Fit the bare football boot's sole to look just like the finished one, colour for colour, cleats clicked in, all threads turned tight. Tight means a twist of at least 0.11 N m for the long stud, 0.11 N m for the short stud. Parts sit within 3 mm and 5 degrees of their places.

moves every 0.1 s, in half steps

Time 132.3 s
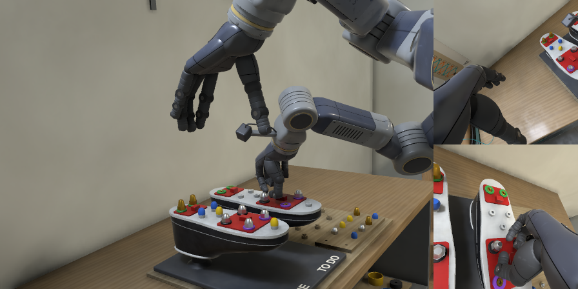C512 R523585492500600500469500595010t517529606i518565608m506544574r490540566l478539560e601562490 L503528405500600500577500437096t515512623i521394624m504394625r487393622l472396602e567499440

R447500487e459472492
R460500469t504500500
R492502468t505501499
R532500486t502501500
R556498508t500501500
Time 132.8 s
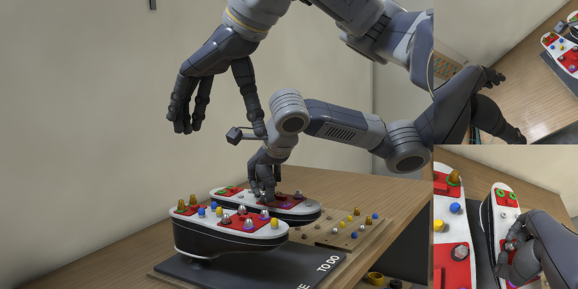C512 R521585487500600500469500595011t518529606i517567608m506544574r490540566l478539560e597560488 L501529405500600500577499437096t515512623i521394624m504394625r487393622l472396602e567499440

R539498528t499500500
R508498529
R469498513
R449500488
R462500470
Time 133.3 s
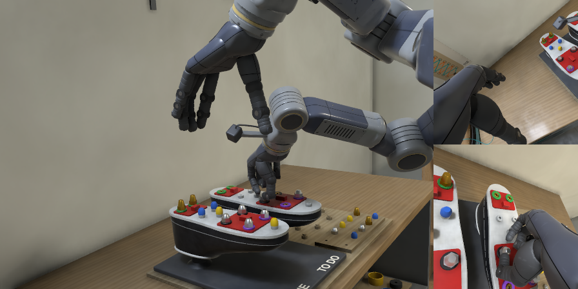C512 R518585489500600500469500595011t516528607i518565608m506544574r490540566l478539560e597560489 L503529405500600500577500437096t515512623i521394624m504394625r487393622l472396602e567499440

R493500469t504501499
R532500486t501501500e519510506
R556498508
R541498527
R508498529
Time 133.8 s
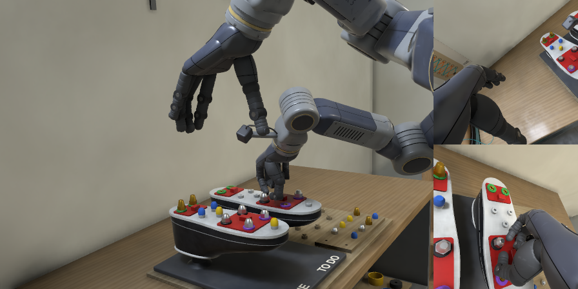C512 R525585490500600500469500595010t518529607i518565608m506544574r490540566l478539560e601562490 L503529405500600500577500437096t515512623i521394624m504394625r487393622l472396602e567499440

R468498511
R446500488
R462500470
R496500469
R535500486
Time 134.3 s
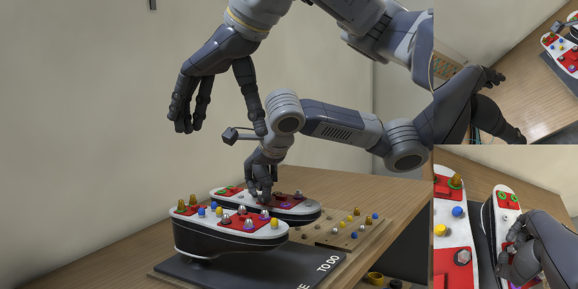C512 R518586486500600500469500595010t518529607i518565608m506544574r490540566l478539560e596560487 L502529405500600500577500437096t515512623i521394624m504394625r487393622l472396602e567499440

R554498509
R539498528e531508520
R506498529
R468498511
R449500488
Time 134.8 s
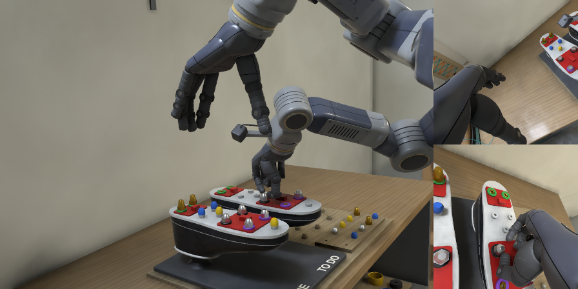C512 R521585491500600500469501595012t514528607i518565608m506544574r490540566l478539560e599561490 L503528405500600500577500437096t515512623i521394624m504394625r487393622l472396602e567499440

R462500470
R494500468
R535500486
R554498509
R539498528
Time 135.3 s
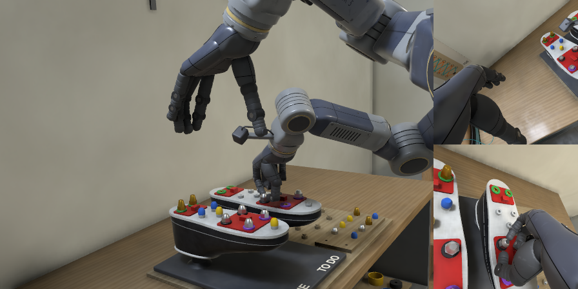C512 R524585488500600500469500595011t518529607i517566608m506544574r490540566l478539560e600562489 L502529405500600500577500437096t515512623i521394624m504394625r487393622l472396602e567499440

R508498529e508494515
R469500513e478478504
R449500488
R462500470
R493502469
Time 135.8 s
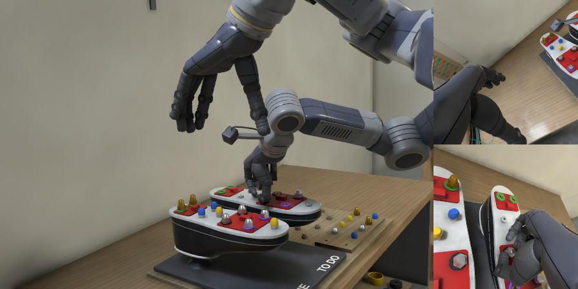C512 R517586487500600500469500595010t517529607i518565608m506544574r490540566l478539560e596559488 L502529405500600500577500437096t515512623i521394624m504394625r487393622l472396602e567499440

R533500484
R556496508
R539496528
R507498531
R469500513
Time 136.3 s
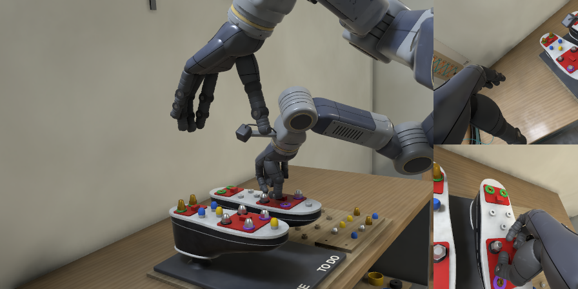C512 R523585492500600500469500595010t517529607i518565608m506544574r490540566l478539560e601562490 L503528405500600500577500437096t515512623i521394624m504394625r487393622l472396602e567499440

R449500488
R460500469e467482489
R492502468t504502499
R533500484t501500499
R556498508
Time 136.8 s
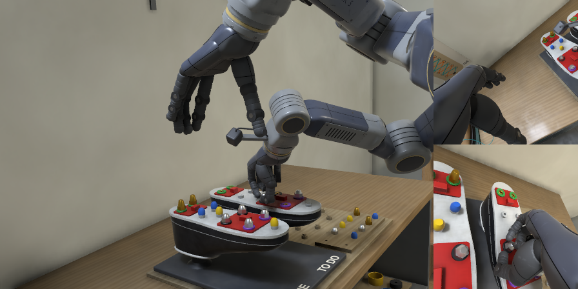C512 R521586487500600500469500595011t518529606i517567609m506544574r490540566l478539560e597560488 L501529405500600500577500437096t515512623i521394624m504394625r487393622l472396602e567499440

R539496528
R508498529
R469498513
R449500488
R462500470t503501500
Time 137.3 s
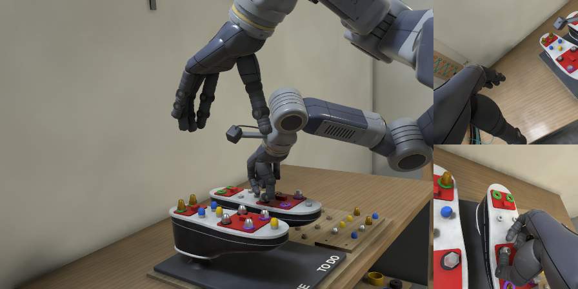C512 R518585489500600500469500595011t517528607i518565608m506544574r490540566l478539560e597560489 L503529405500600500577500437096t515512623i521394624m504394625r487393622l472396602e567499440

R493500469
R532498486e519510506
R556498508e538516518
R539498528
R517500535
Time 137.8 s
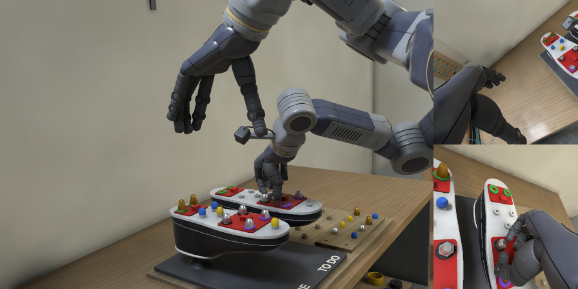C512 R524586490500600500469500595011t518529606i517565608m506544574r490540566l478539560e601562490 L502529404500600500577500437096t515512623i521394624m504394625r487393622l472396602e567499440

R474498514
R451500491
R462500482
R484500482t509502499
R510502493t503501499
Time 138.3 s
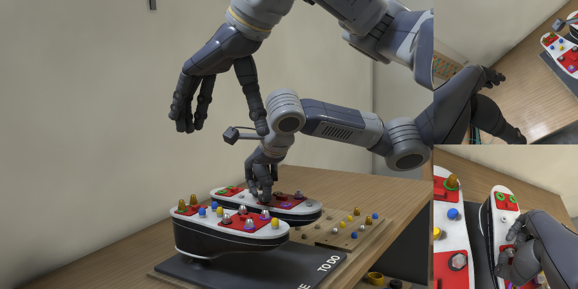C512 R518586488500600500469500595010t518529606i518565608m506544574r490540566l478539560e596559489 L502529405500600500577500437096t515512623i521394624m504394625r487393622l472396602e567499440

R523498499
R520496502t499500500
hold
hold
hold
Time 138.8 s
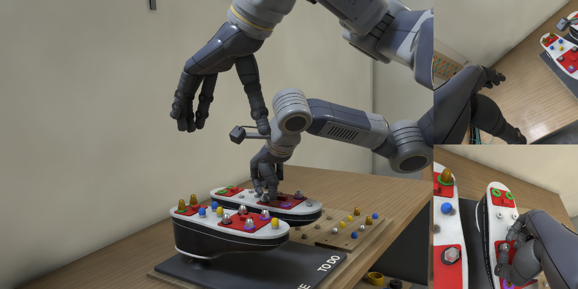C512 R521586489500600500469500595010t518529606i518565608m506544574r490540566l478539560e598561489 L503529405500600500577500437096t515512623i521394624m504394625r487393622l472396602e567499440

hold
hold
R504500501500458500500t500499500i500501500
R504502501500414500500e568514541
R504502501500398500500
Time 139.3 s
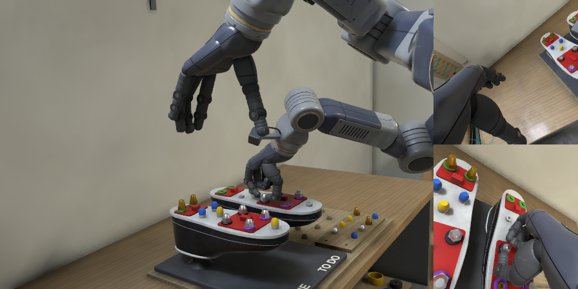C512 R521586489501600500434500575011t518528606i518565608m506544574r490540566l478539560e606562493 L502529404500600500577500437096t515512623i521394624m504394625r487393622l472396602e567499440

R501502501500404500500
R500500500499440501500
hold
R498498496
R500498497501500501500
